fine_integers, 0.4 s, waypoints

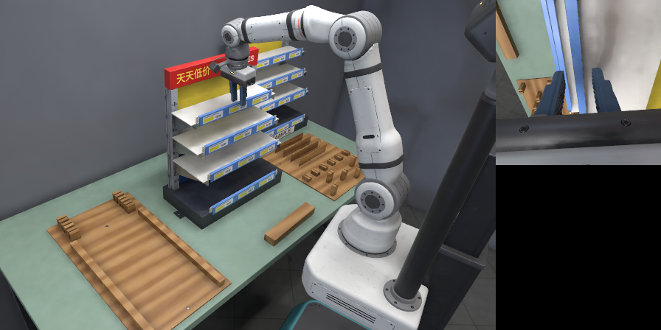R 587 -111 392, -2 -14 -99, 98 -21 1, 30. Base. Camera -20 883 937, 40 -72 -57, -84 -53 8
58733,-11097,39195,23644,19117,-1593,3014,0,0,0

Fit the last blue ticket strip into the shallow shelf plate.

54250,-10174,43383,23641,19120,-1595,5014,9,0,0
